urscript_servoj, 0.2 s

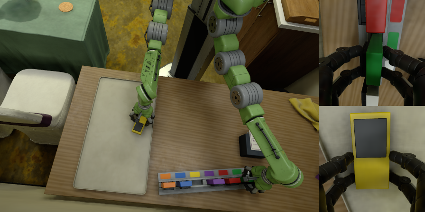R joints -45 49 28 17 28 -99 133, 549 261 23, 16 10 -98, 55 -84 0, 48, tips 18 -32 146, 18 32 146, -18 32 146, -18 -32 146. L joints 67 62 19 20 40 -118 29, 331 802 108, 3 9 -100, -55 -83 -9, 23, tips 18 19 146, 18 -20 146, -18 -20 146, -18 19 146. Torso joints 637. Base. Camera 731 505 981, -30 -24 -92, -80 60 10
servoj([-0.7876, 0.8468, 0.4972, 0.2905, 0.4931, -1.7342, 2.3154]) # right
rq_move(159) # right
set_thumb([0.018, -0.032, 0.146]) # right
set_index([0.018, 0.032, 0.146]) # right
set_middle([-0.018, 0.032, 0.146]) # right
set_ring([-0.018, -0.032, 0.146]) # right
servoj([1.1774, 1.0889, 0.3389, 0.3426, 0.6922, -2.0617, 0.5084]) # left
rq_move(208) # left
set_thumb([0.018, 0.019, 0.146]) # left
set_index([0.018, -0.020, 0.146]) # left
set_middle([-0.018, -0.020, 0.146]) # left
set_ring([-0.018, 0.019, 0.146]) # left
set_torso([0.637])
set_base([0.000, 0.000, 0.0000])

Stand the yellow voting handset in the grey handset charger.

servoj([-0.7880, 0.8455, 0.4982, 0.2908, 0.4931, -1.7345, 2.3159]) # right
rq_move(193) # right
set_thumb([0.018, -0.009, 0.139]) # right
set_index([0.018, -0.001, 0.134]) # right
set_middle([-0.018, -0.001, 0.135]) # right
set_ring([-0.018, 0.001, 0.135]) # right
servoj([1.1788, 1.0852, 0.3426, 0.3437, 0.6938, -2.0637, 0.5079]) # left
rq_move(238) # left
set_thumb([0.018, -0.003, 0.136]) # left
set_index([0.018, 0.011, 0.132]) # left
set_middle([-0.018, 0.011, 0.132]) # left
set_ring([-0.018, -0.009, 0.133]) # left
set_base([0.000, 0.000, 0.0001])
